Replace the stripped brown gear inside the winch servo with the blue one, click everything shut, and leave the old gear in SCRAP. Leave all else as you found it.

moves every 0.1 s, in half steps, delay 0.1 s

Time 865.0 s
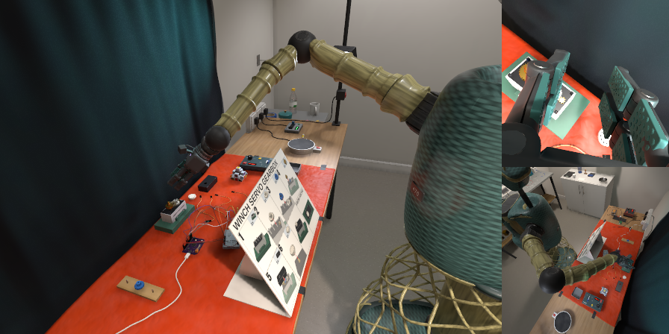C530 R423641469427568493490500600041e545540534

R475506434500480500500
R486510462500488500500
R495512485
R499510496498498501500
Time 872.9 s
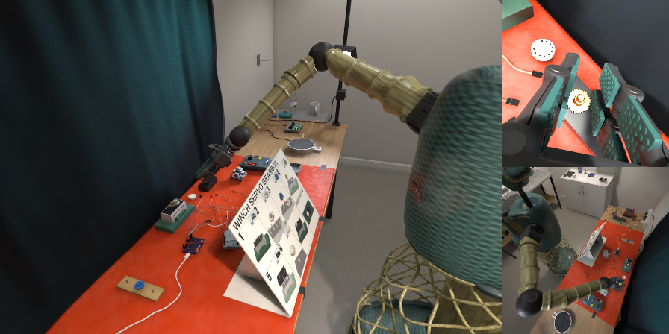C530 R443661512428568484478500598024e574554563

R499456496
R495434483
R487426464500500500503
R474444437501500497500
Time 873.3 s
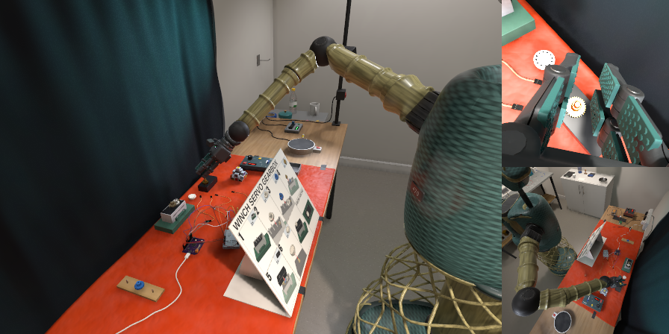C530 R442650510428567484478500598024e574543560

R464470417501500497505
R457488404501500497500
R457496404501500497503
R459498404501500497500
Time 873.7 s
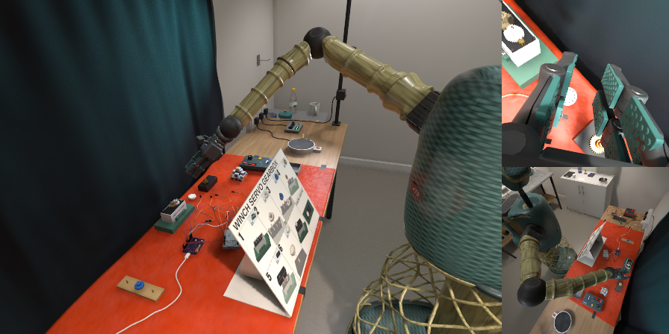C530 R434644492429569484478500598032e560538548

R459500404499500498500
R460498406499500498500
R461500409501500497503
R468500424
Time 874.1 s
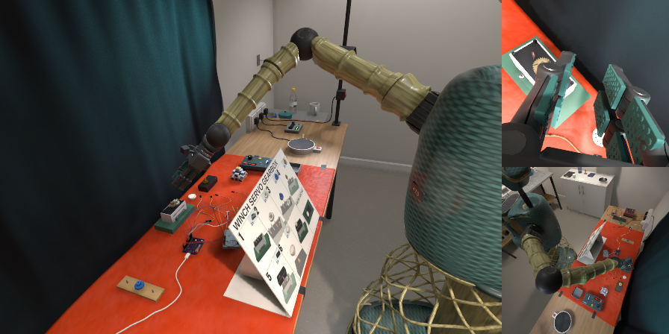C530 R425644472431571485478500598035e546537534

R478504442500498500500
R486508469
R494512487
R499510496
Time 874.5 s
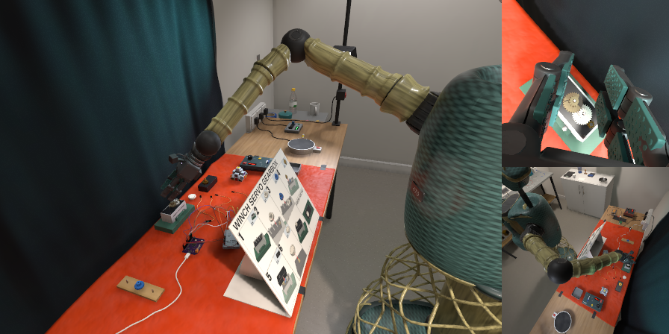C530 R420646462431571484478500597036e541539528

R499504498500500500500
hold
hold
hold
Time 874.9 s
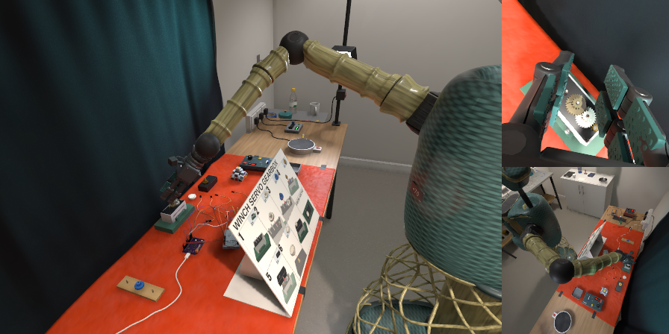C530 R420647461432571484477500597036e540539528

hold
R502500499
R503500501
hold
hold
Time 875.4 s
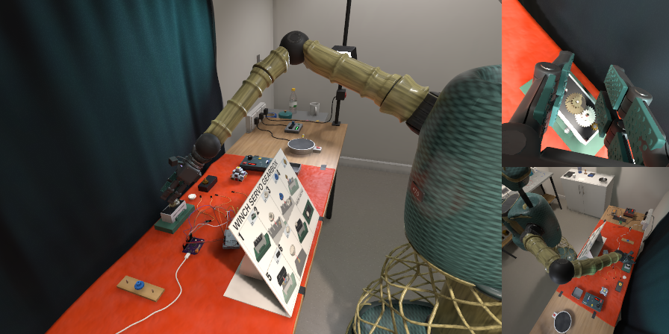C530 R420647462431571484477500597036e541539529

hold
R499512498500500500487
R499526498
R500524500
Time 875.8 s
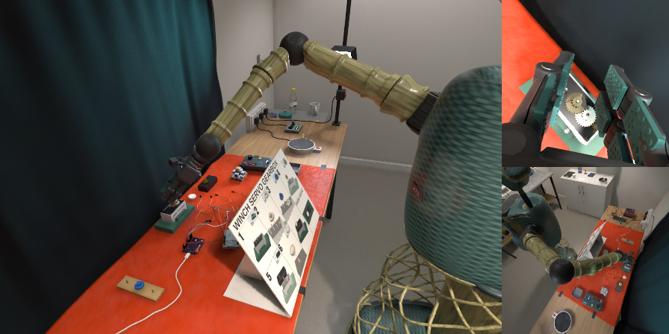C530 R420651462432571484477500597022e540542529

R500512500
hold
hold
R499500498500500500478
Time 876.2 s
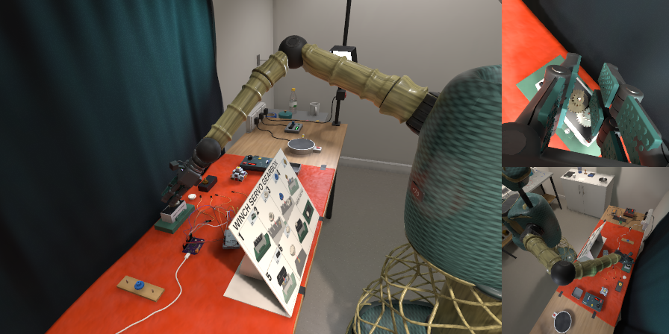C530 R420651462431571484477500597023e540543529

R500500500
hold
hold
hold
hold
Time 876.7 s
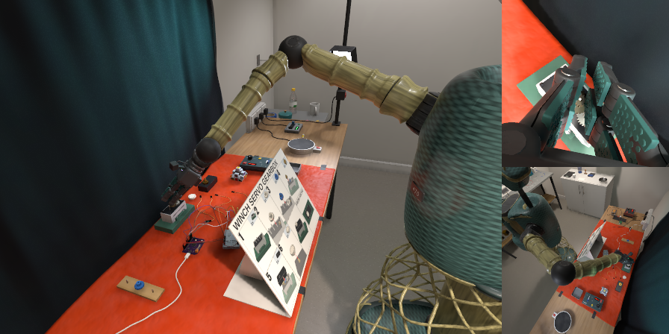C530 R420651462431571484477500597011e540543529

R500494500
R500488500
R500480500
R500470500
R503454501
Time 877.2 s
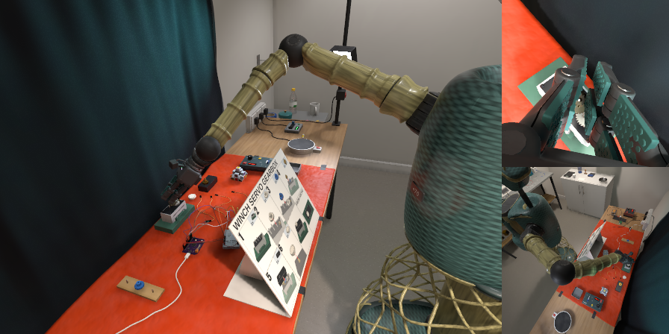C530 R420648462432571484477500597011e541540529

R508444504
R523454514501498497500
R543474529501496497500
R565488547501496497500
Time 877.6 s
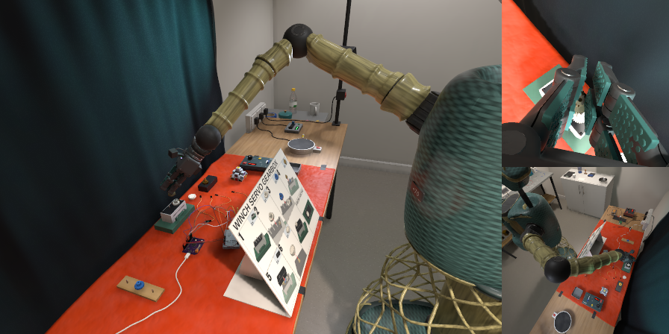C530 R425638465432572484476499597011e547531531

R583494558
R593490561499498498500
R594482560e589484569
R594480560
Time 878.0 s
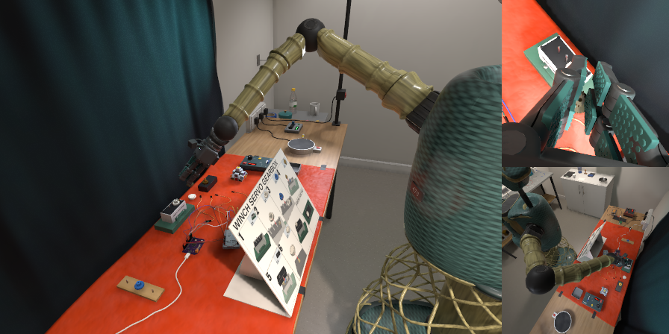C530 R441636476433572483475500597011e564530547

R594480561
R593482563
R593482563
R588482560
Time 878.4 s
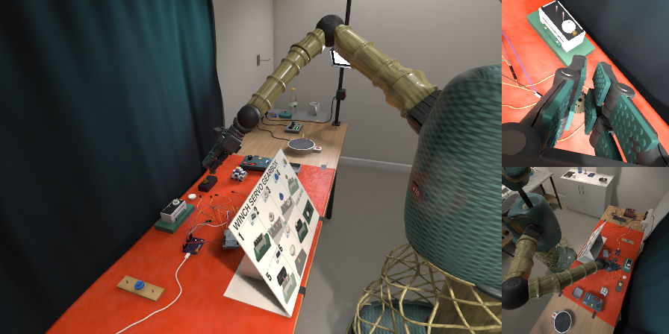C530 R462632489433572482475500597011e588530561

R584484555501502497500
R576490549
R569494547502504499500e594532540
R564496545502506499500e600566551
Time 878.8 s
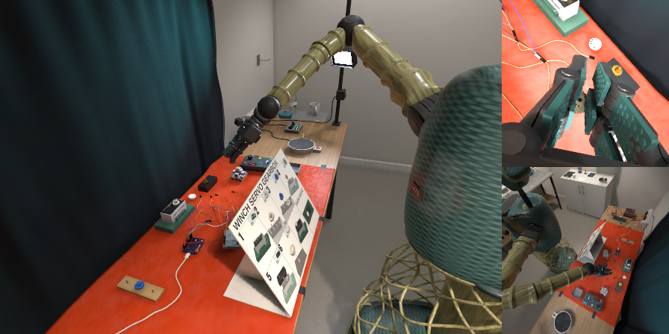C530 R479629501433572483475500597011e610534571

R549498535e578572543
R529500520e548554527
R516502510500502500500e531542518
R513500508e533580525
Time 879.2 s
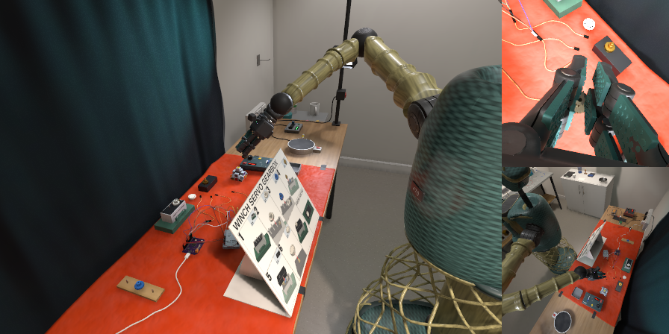C530 R489629507433572484477500597011e623547578

R516498510502504499500e540628534
R518500511e541658531
R516504512500502500500e535654518
R514502510e530642507
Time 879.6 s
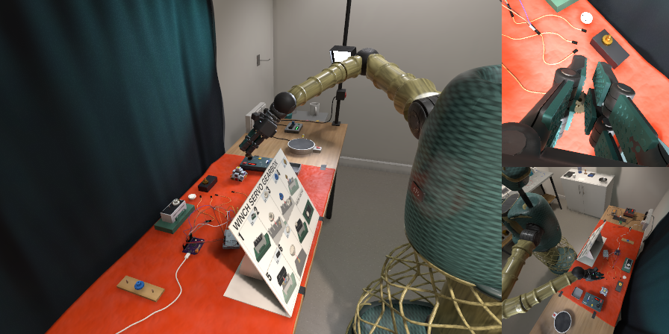C530 R492629509433572486479500598011e631578584

R517498507500502500500e525628499
R516500505e522602495
R515500508e520584492
R521502512502504499500e524574490
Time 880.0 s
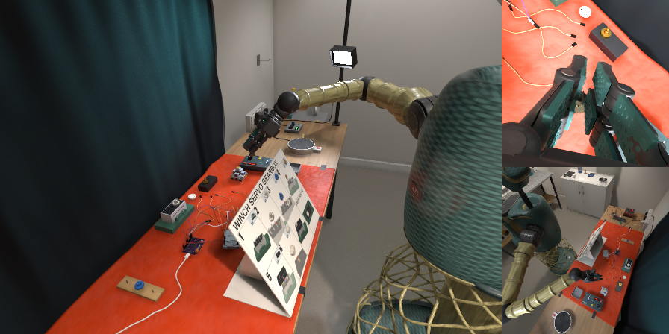C530 R496629511432572486480500598011e636601583

R537508526500508500500e543584484
R551512534500508500500e563592480
R558512538501510502500
R568516544501514502500
